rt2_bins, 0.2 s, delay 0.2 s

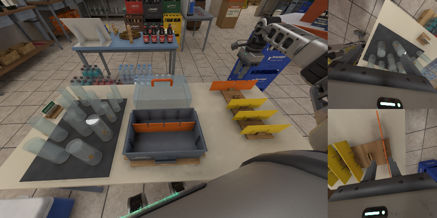R 476 -571 130, 0 1 -100, 96 -28 0, 34. L 355 378 257, 0 0 -100, 100 0 0, 110. Base. Head -19 50. Camera 113 -25 461, 60 -20 -77, -32 -95 0

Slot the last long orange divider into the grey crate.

0 128 126 122 128 128 128 175 128 128 128 128 128 128 0 128 128 128 128 128
